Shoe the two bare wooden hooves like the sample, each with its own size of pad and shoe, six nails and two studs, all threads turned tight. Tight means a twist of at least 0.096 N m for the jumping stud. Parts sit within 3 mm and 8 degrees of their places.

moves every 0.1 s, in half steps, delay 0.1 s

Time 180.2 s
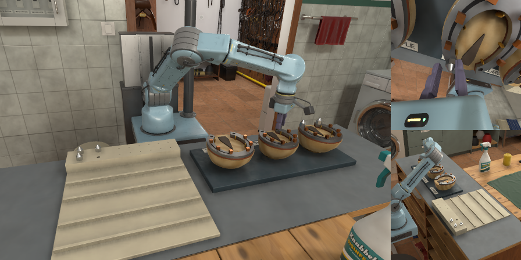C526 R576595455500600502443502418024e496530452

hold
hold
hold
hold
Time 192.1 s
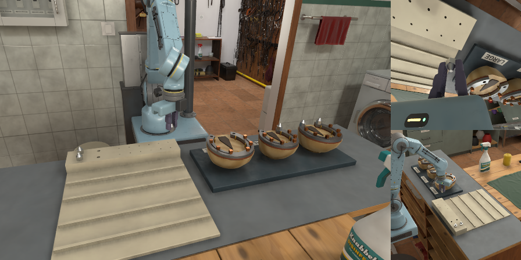C526 R491591444500600500557500582017e466491503

R605488513500470500500
R605486513500468500500
R603488513500468500500
R603490513502470498500
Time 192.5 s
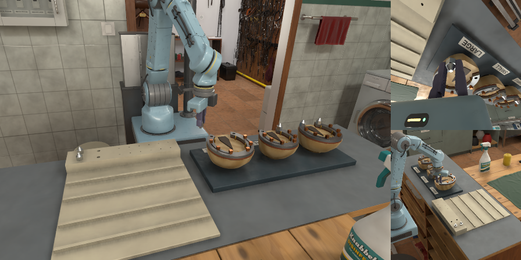C526 R514589447500600500535500594017e473492500

R605490511502472498500
R609490513500472500500
R607492513500470500500
R603492513500470498500
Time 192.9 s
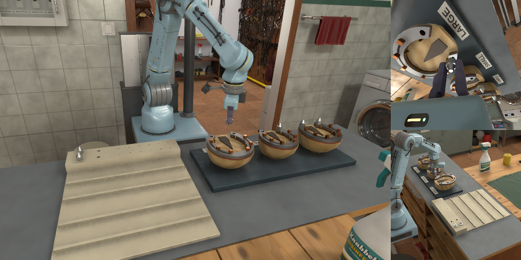C526 R537586450500600501513499599017e482496494

R601494511500470498500
R597502511500470500500
R585512510500476500500
R552522507500486500500
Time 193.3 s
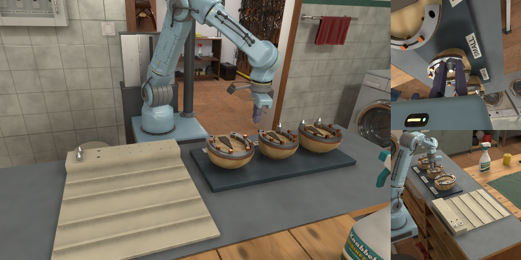C526 R558587453500600501492499600017e493502488

R520528503
R502522500
R500512500
R500504500
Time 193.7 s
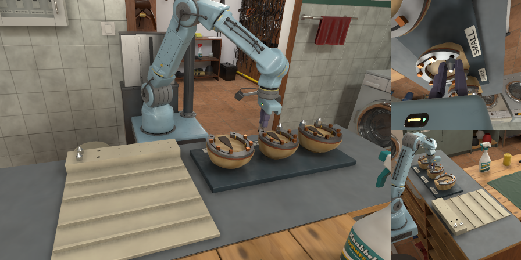C526 R561591453500600501490499599017e496504486

hold
hold
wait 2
R500506500500500498500
R500512500502500498500
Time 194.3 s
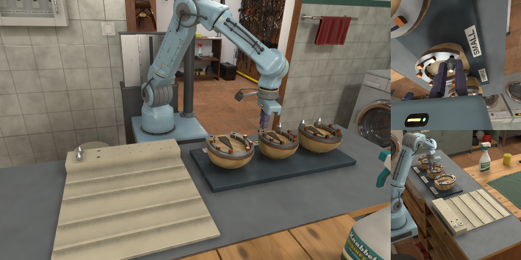C526 R561592453500600501490499599017e496504486

R500512500
R500508500
R500506500
R500506500
